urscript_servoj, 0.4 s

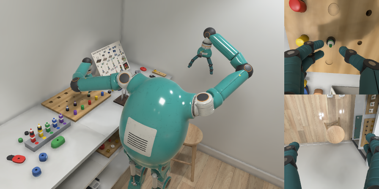R joints 115 51 -52 99 119 -115 -6, 362 -89 1233, 0 0 -100, 0 100 0, 126, tips 0 -75 146, 12 74 147, -12 74 147. L joints -33 62 48 94 -106 95 68, 137 683 867, -1 0 -100, -6 100 0, 29, tips 0 23 145, 12 -23 147, -12 -23 147. Torso joints 475. Base. Camera -1047 -434 1896, 74 39 -55, 52 -85 9
servoj([2.0133, 0.8959, -0.9009, 1.7273, 2.0731, -2.0129, -0.1006]) # right
rq_move(0) # right
set_thumb([0.000, -0.075, 0.146]) # right
set_index([0.012, 0.074, 0.147]) # right
set_middle([-0.012, 0.074, 0.147]) # right
servoj([-0.5821, 1.0755, 0.8361, 1.6325, -1.8569, 1.6606, 1.1794]) # left
rq_move(196) # left
set_thumb([0.000, 0.023, 0.145]) # left
set_index([0.012, -0.023, 0.147]) # left
set_middle([-0.012, -0.023, 0.147]) # left
set_torso([0.475])
set_base([0.000, 0.000, 0.0000])

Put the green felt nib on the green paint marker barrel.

servoj([2.0195, 0.8967, -0.8985, 1.7274, 2.0758, -2.0155, -0.0972]) # right
servoj([-0.5746, 1.0763, 0.8213, 1.6233, -1.8527, 1.6393, 1.1837]) # left
rq_move(197) # left
set_index([0.012, -0.022, 0.147]) # left
set_torso([0.474])
